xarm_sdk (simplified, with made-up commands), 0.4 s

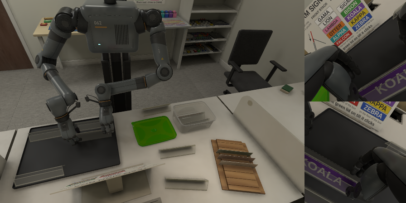R 445 -226 34, -29 18 -94, 96 10 -28, 29, tips 17 22 123, 25 65 125, 6 71 124, -13 41 65. L 445 -74 68, 6 1 -100, -99 -11 -6, 60, tips 17 15 121, 25 -62 125, 6 -62 125, -14 -62 121. Base. Camera 1032 29 814, -71 18 -68, 18 98 7
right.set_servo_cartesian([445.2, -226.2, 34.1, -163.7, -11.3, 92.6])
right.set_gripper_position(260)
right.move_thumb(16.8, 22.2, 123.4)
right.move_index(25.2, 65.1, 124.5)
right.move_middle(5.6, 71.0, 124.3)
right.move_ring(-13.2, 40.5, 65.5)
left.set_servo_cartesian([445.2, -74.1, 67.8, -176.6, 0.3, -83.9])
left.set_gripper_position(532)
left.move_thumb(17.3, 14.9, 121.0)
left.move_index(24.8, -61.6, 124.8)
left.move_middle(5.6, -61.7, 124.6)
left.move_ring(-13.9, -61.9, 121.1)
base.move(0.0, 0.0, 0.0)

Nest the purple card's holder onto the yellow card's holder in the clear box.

right.set_servo_cartesian([449.0, -225.3, 36.5, -156.4, -10.8, 91.2])
right.set_gripper_position(120)
right.move_thumb(17.5, 28.5, 122.7)
right.move_index(25.2, 62.1, 123.5)
right.move_middle(5.6, 68.6, 123.9)
right.move_ring(-13.2, 40.5, 61.3)
left.set_servo_cartesian([445.2, -74.1, 67.7, -176.6, 0.3, -83.9])
left.set_gripper_position(530)
left.move_thumb(17.4, 15.2, 120.9)
left.move_index(25.1, -61.6, 124.2)
left.move_middle(5.6, -62.5, 125.3)
left.move_ring(-14.1, -62.0, 121.2)
